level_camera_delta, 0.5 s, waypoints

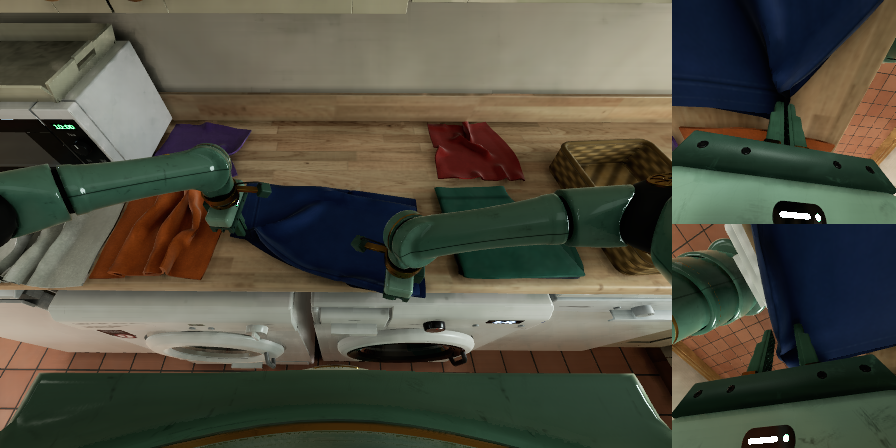R 121 589 227, 0 100 0, 20 0 98, 28. L -230 569 365, 1 100 0, -9 0 -100, 3. Base. Head 0 56. Camera 1520, 0 83 56, 100 0 0

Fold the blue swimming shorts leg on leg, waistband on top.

R499500498500500500486 L500500500500500500497 B500500500
